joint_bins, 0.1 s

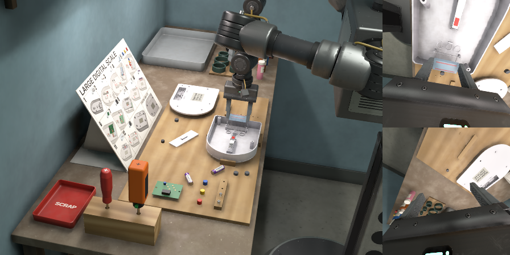R joints 119 38 -122 128 -71 3 -145, 450 -292 199, 11 -9 -99, 64 77 0, 110. L joints 97 -9 -114 97 -65 4 106, 422 -42 77, 0 0 -100, 100 0 0, 59. Torso joints 785. Base. Camera 311 1420 936, 16 -83 -53, -98 -21 5

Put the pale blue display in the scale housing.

128 128 128 128 128 128 128 255 127 127 128 127 128 128 128 114 128 128 128 128
